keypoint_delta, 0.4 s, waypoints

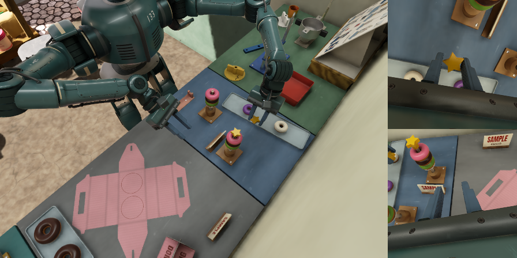R -33 629 359, 68 64 -36, -47 0 -88, 34. L 231 688 442, -14 96 -23, -82 1 58, 33. Base. Camera 1627, 0 86 50, 100 0 0

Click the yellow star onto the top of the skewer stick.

R500500500 L407447582523500488467501523 B500500500
